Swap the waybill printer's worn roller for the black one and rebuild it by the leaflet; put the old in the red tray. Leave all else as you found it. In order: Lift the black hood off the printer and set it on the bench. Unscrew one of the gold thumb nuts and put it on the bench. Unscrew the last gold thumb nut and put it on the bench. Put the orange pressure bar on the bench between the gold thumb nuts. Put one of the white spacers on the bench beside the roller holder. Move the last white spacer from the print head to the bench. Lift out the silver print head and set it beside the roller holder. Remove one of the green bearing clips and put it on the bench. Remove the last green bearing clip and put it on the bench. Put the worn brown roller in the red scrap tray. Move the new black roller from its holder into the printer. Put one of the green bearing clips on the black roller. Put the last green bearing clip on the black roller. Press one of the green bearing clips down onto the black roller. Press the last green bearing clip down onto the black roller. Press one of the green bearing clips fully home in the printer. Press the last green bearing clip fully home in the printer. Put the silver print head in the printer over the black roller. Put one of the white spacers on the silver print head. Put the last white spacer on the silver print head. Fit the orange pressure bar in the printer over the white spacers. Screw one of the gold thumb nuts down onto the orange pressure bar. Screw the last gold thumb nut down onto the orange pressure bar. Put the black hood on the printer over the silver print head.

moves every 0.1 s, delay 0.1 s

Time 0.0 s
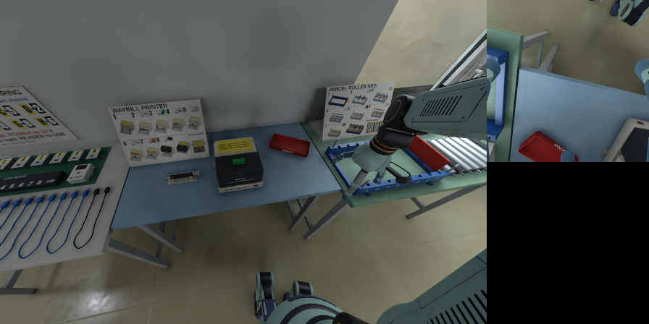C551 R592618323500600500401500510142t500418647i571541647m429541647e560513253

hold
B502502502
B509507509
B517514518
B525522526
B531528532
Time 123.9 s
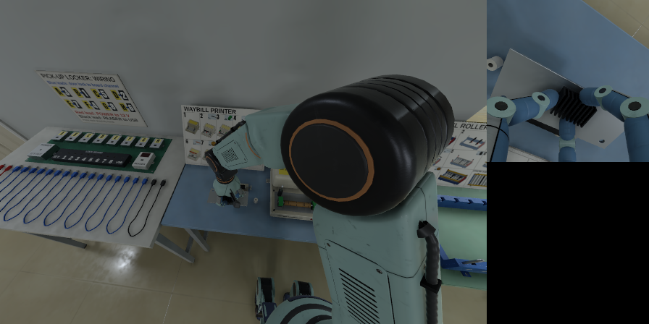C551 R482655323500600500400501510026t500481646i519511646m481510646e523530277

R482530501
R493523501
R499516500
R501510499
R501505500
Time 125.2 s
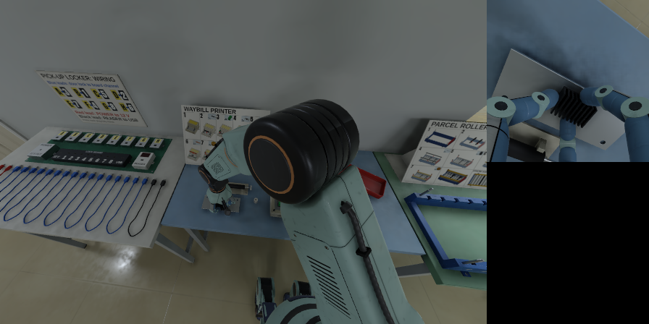C551 R477667323500600500400500510029t500480646i521512647m480511646e516538282

Rt500490500i507504500m493504500
Rm493504500
Ri504502500m496503500
Ri501500500m499501500
hold
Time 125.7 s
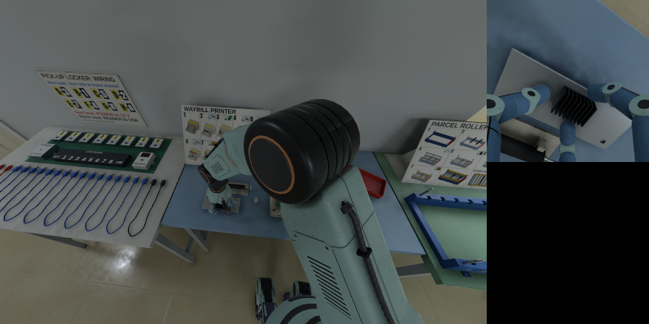C551 R477667323500600500400500510046t500470646i527516647m473516646e516538282

R500499500
R500493500
R501486500
R506479500500504500500
R515475500500511500500
R527473500500520500500
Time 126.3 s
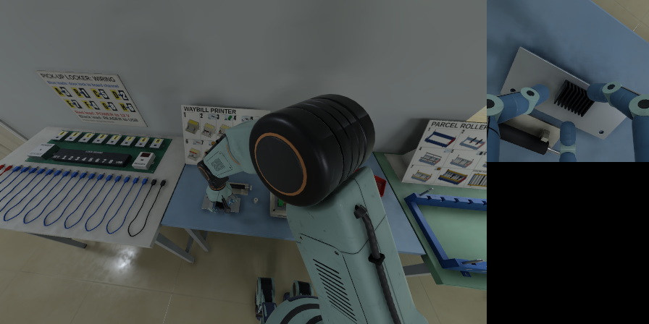C551 R479660323500600500401500514046t500470646i527515647m473516646e521532278

R539473500499528500500
R546473501499533499500
R548475501500536499500
R549479501500537499500
R551481501500538500500
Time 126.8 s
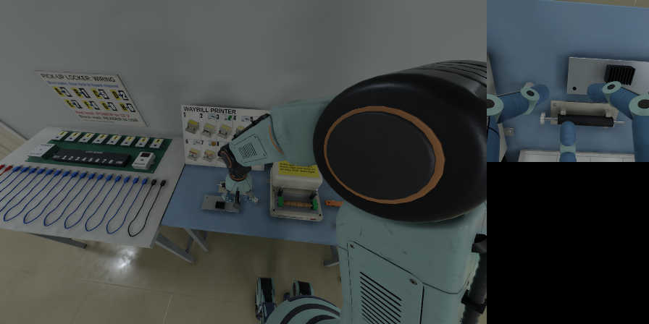C551 R501646323500600500425499566046t500470646i527515647m473516646e536521269

R553484501500538500500
R554488501499539499500
R553498501499539499500
R551509501500537499500
R539523501500528499500
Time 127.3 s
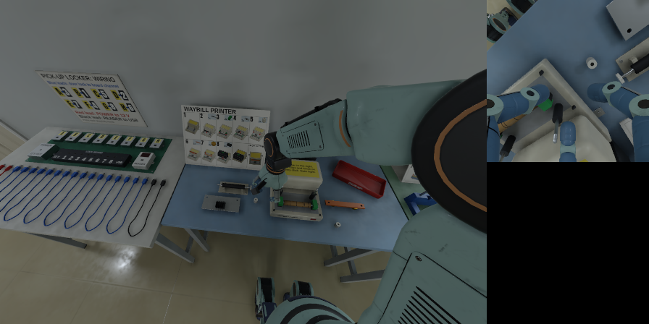C551 R530641323499600500488500599046t500470646i527515647m473516646e548517264

R523535500500517499500
R510535501500508499500
R502526500500503499500
R500514500
R500506500
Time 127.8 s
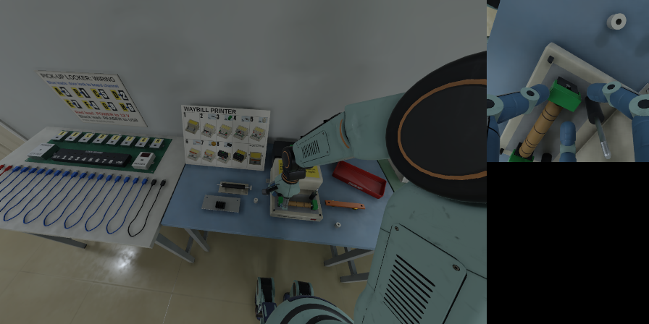C551 R539656323500600499512501599046t500470646i527515647m473516646e548522273

R500501500
hold
Ri499500500
Rt500504500i495498500m504498500
hold
Ri496497500m504498500
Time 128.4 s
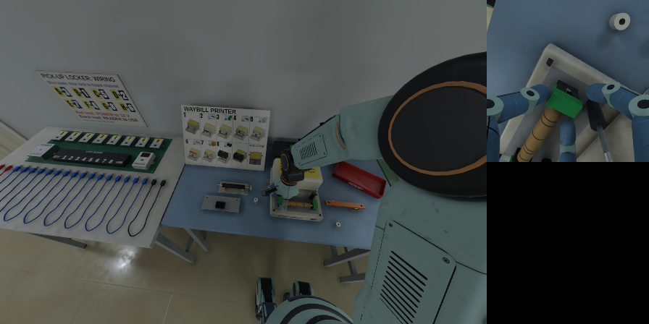C551 R539656323500600500512500599042t500471646i525515647m475515646e548522274

Rt500498500i496497500m504498500
Ri496497500m504498500
Ri495498500m504498500
Ri495498500m504498500
Ri495498500m504497500
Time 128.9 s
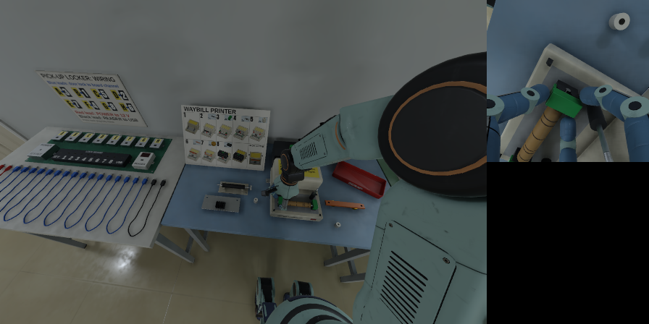C551 R539656323500600500512500599034t500469646i519511647m480512646e548522273

Ri496497500m504497500
Ri495497500m504497500
Ri500500499m504498500
Ri498499499m501500500
Rt500511496i485491491m513493492
Rt500519493i475486485m522487485
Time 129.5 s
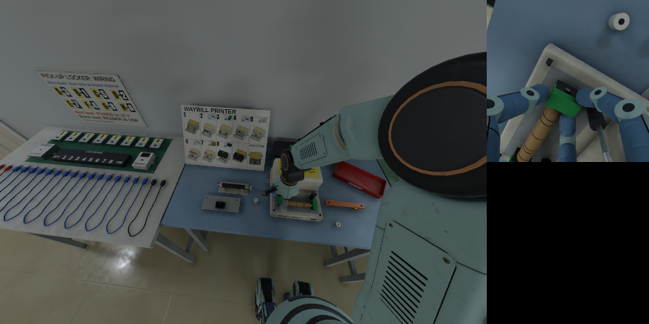C551 R539656323500600500512500599028t500470646i516509647m485509647e548522273

R500499500t500512496i482490490m515491491
R500496500t500513495i480489488m518490489
R500495500t500516494i477488486m521489487
R500494500t500517493i476487484m523489486
R500494500
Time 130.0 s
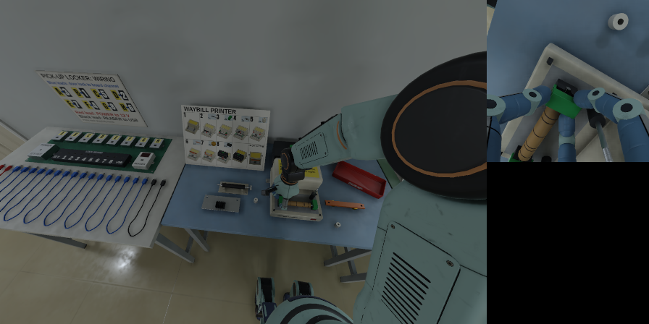C551 R539655323500600500512500599023t500473646i514508646m486507645e548521272

R500493500
R500495500
hold
hold
R500499500
R500498500t500513495i480490488m519492490
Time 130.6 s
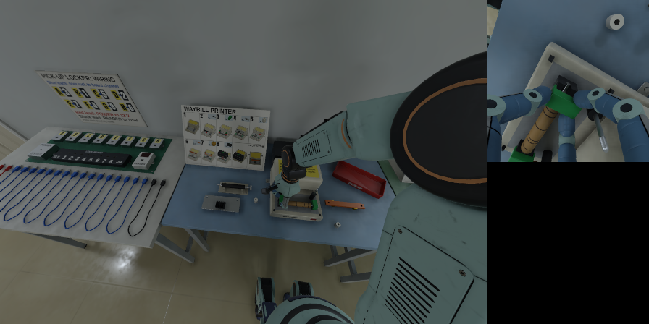C551 R539652323500600500512500599023t500473645i514508646m486507645e548520271

R499497499t500510497i483492491m515494493
R491494496t500508497i486493492m513496494
R481493492t500507498i488494494m512497495
R468502486500499500500t500506498i489494494m511497495
R458512481500498500500i489495495m510497496
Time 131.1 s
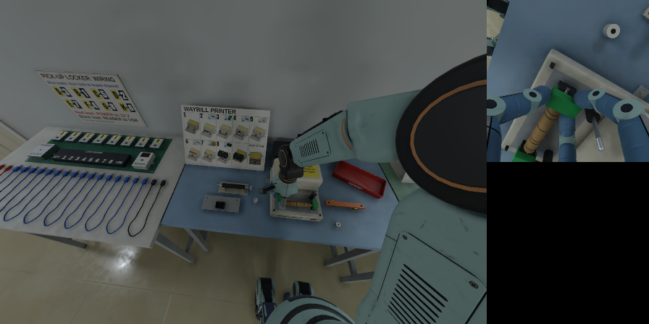C551 R533650321500600500512500599024t500472646i514508646m485508646e546519268

R454520480
R456523481500499501500i488494494m511497495
R464526484t500507498i487494493m512496494
R475528489
R487525494
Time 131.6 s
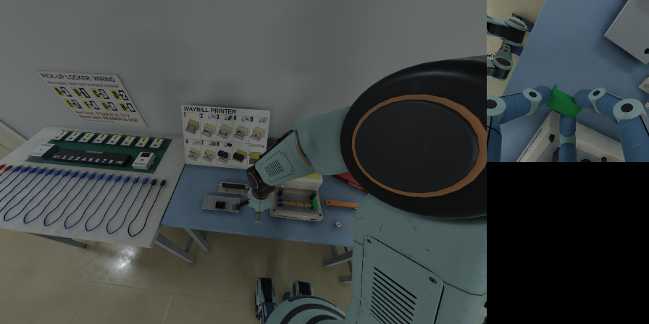C551 R512662311500600500510500600025t500472646i514508647m485508646e534525275

R496519498
R500513500t500505498i489495495m510498496
R500509500t500503499i491496496m508499497
R500504500
Rm508498497
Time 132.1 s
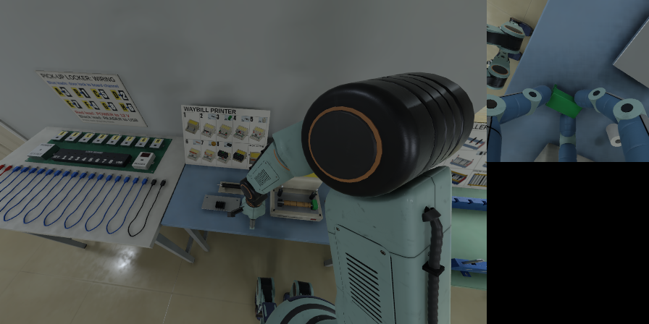C551 R509670310500600500510500600025t500472646i515508647m485508646e532529279

Rt500505499i489496495m509498496
Rt500505498i488495494m510497495
Ri491496496m508498497
Rt500501500i497499499m503499499
R500499500t500499500i501500500m499501500
R500498500t500496500i503501500m497502500
R500497500t500495500i504502500m496503500
R500491500t500493500i512507499m488507500
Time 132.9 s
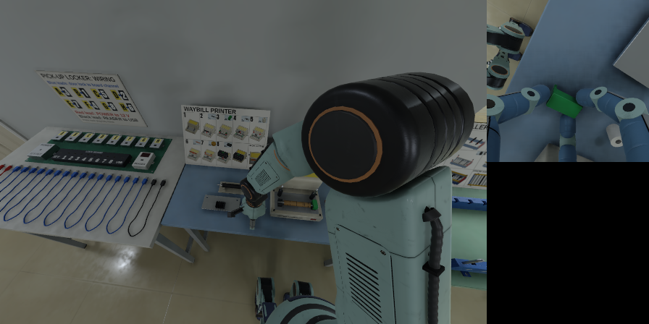C551 R510669310500600500509500600031t500469646i517510647m483510646e532528278

R502484500t500498501i510506500m490506501
R510478501t500502501
R520475503m498501500
R533477505
R544481506
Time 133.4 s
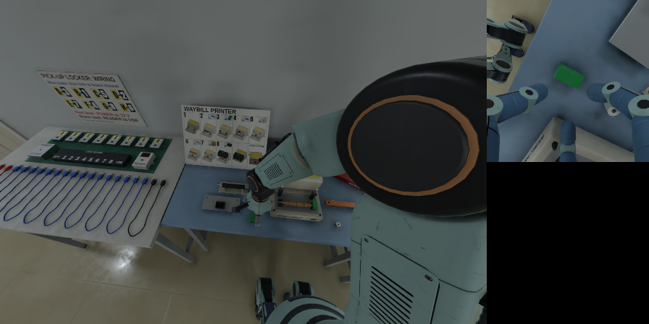C551 R518658312499600500509500600046t500468647i527515647m473515647e540521270

R548485507
R550487507
R550490507500501499500
R550492507
R550493508
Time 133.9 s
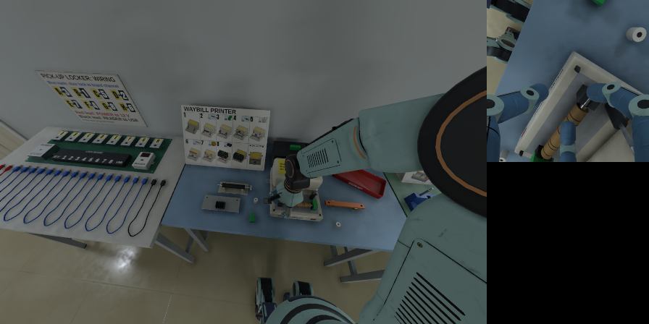C551 R545651315499600500510500599046t500469647i527515647m474515647e551517265

R550495508
R550497507500501499500
R548500507
R538506506
R526511504
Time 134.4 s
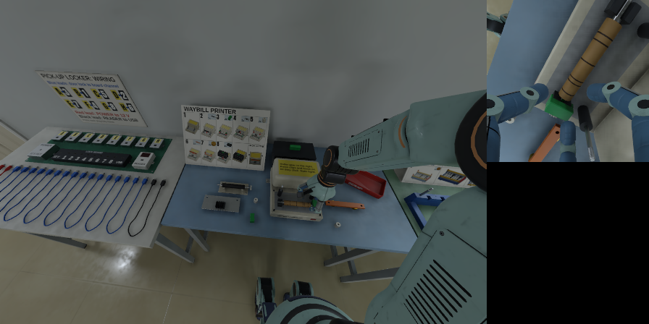C551 R570651319499600500511500599046t500469647i527515647m474515647e559519267

R513515502
R504515501
R500510500
R500504501
R500501500
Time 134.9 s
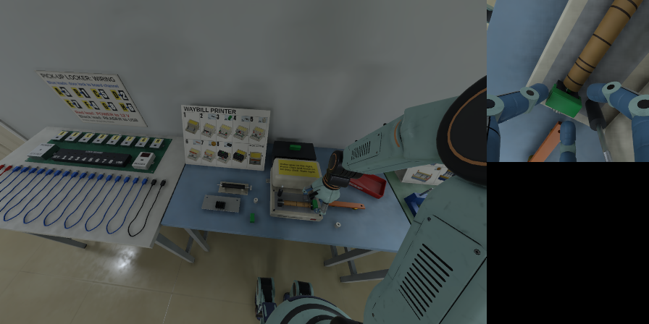C551 R573656319500600500511500599046t500469647i527515647m474515647e561521271

hold
Rt500506500i495497500m504498500
hold
Rt500506500m504497500
Rt500500499i495497500m504497500
Ri495497500m504497500
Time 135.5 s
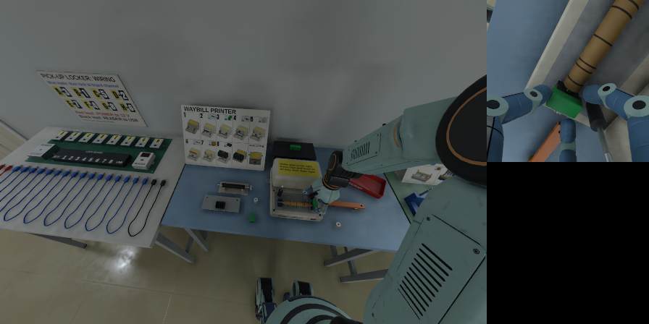C551 R573656319500600500511500599037t500472648i522513647m477513647e561521271

Ri495497500m504498500
Ri495497500m504498500
Ri495497500m504498500
Ri495497500m504498500
Ri499500500m505498500
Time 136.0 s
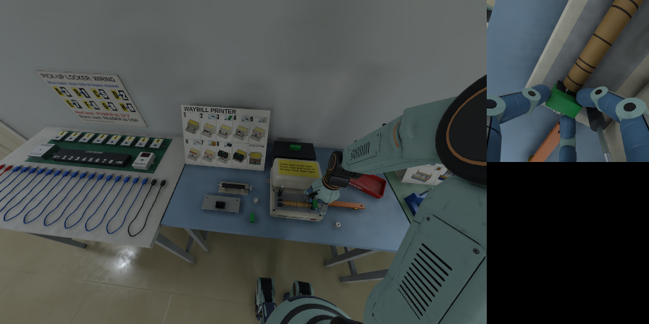C551 R573656319500600500511500599029t500471647i516509647m483510647e561521271

Rm505497500
Rt500506498i491495495m507496496
Rt500516494i478488487m518490488
Rt500521491i473485482m523487483
Rm523488485
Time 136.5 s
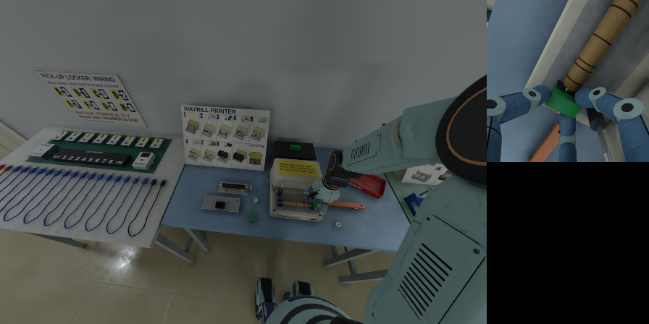C551 R573656319500600500511500599024t500473646i514508647m486508646e561521271

R500498500t500520491i474485482m524487484
R500496500t500518493i475486484m522488486
R500495500
R500494500
R500493500
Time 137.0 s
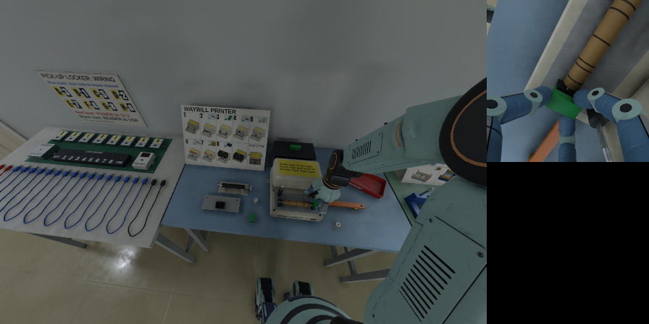C551 R573655319500600500511500599023t500473646i514507646m486507646e561520270

R500493500
R500496500
hold
hold
R500498500t500515494i480489488m519492489
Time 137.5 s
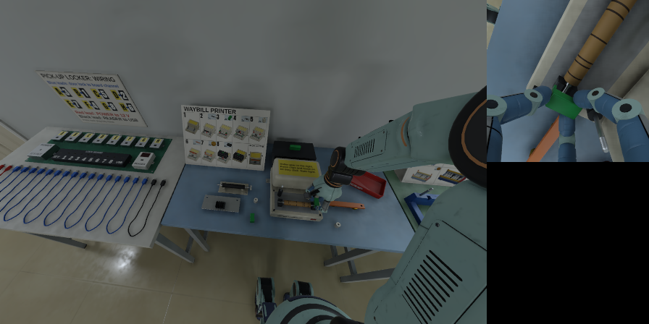C551 R573652319500600500511500599023t500473646i514507646m486507646e561520268

R501495500t500512496i483490491m516494492
R504487499t500510496i486492492m513495493
R509481497t500508497i487493493m511496494
R522485492t500507498i488493494m510496496
R536495489i489494494m510496496
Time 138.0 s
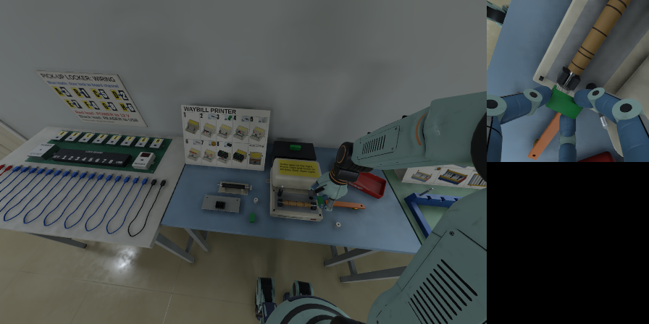C551 R578646318500600501511499599024t500473646i514508647m485508646e561517263

R542506487
R543513487499499500500
R542517486i488493493m511496494
R541520486t500508497i487492493m512495494
R540523487i487493493
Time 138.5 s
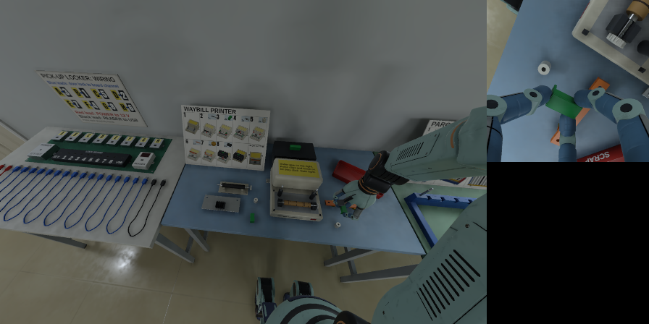C551 R601653310499600500510500599024t500473646i514508647m485508646e571521267

R537525489500499499500m511496495
R529526491
R520526493
R509522497
R503518500
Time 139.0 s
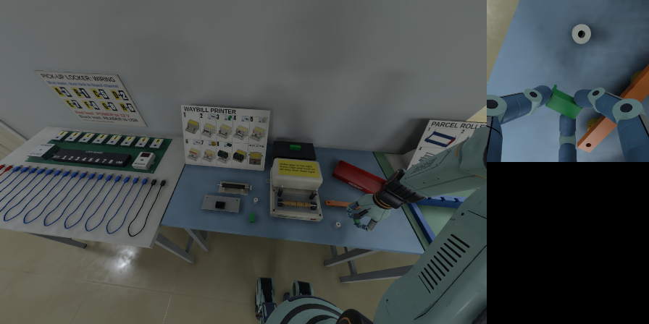C551 R614666305499600500510501600024t500473646i514508647m485508646e583529274

R500513500i488493494
R500509500
R500504500
hold
hold
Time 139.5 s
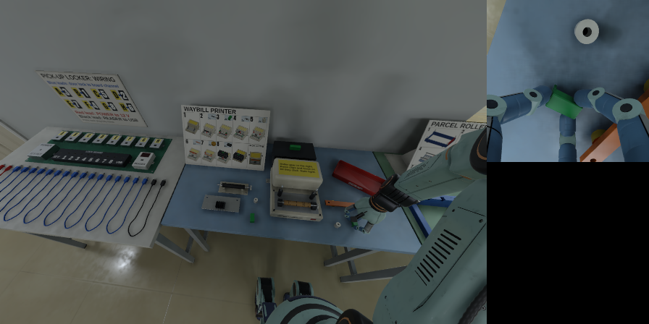C551 R615670306500600500510500600024t500473646i514508647m485508646e585531276

Rt500506498i491495495m508497496
R500500500t500502500i497498499m503499499
R499499500t500499500i501501500m499501500
R500497500t500497500i503501500m497502500
R500491500t500495500i504502500m496502500
R499483500t500494500i511506499m490506500
R492478502t500498500i509506499m492505500
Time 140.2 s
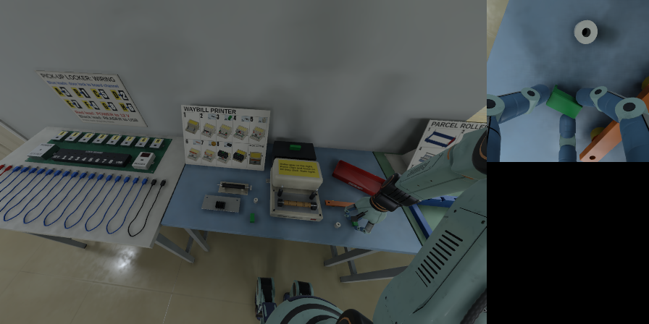C551 R615667305500600500510500600033t500468646i518510647m482510646e583529273

R482477504t500503500i506504500
R470476508t500505500
R461476510
R456477511500501500500
R454479511i499500500
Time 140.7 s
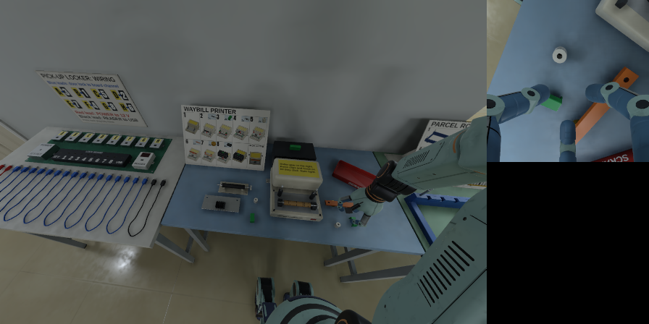C551 R600654309500600500510500600043t500471646i526515647m475515646e570520266

R453482512
R452485512
R451487513500501501500
R451491513
R451498513
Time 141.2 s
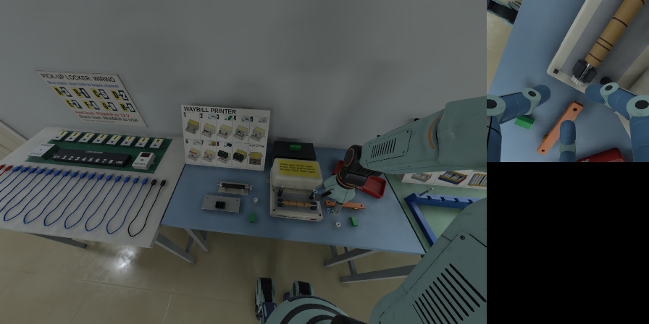C551 R574646316501600500511500599042t500471646i525515647m475515646e558516262

R453506512
R467519509
R481530506
R492532503
R498526501
